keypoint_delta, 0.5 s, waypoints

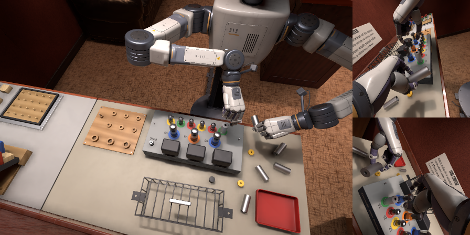R 183 656 348, -19 96 -21, 32 -14 -94, 28, tips 15 17 124, 15 76 125, 6 44 78, -10 40 66, -21 39 59. L 319 720 329, -27 94 21, 95 21 25, 12, tips 15 -27 124, 15 -63 126, 6 -44 65, -10 -41 57, -22 -41 53. Base. Camera 854, -4 88 47, 100 4 0

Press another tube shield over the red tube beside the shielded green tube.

R469418511525493427572473454t499499500i500500500m500499496r500500500l500500499 L475417420426425589454433581t501487497i502511497m500499498r500498498l500500499
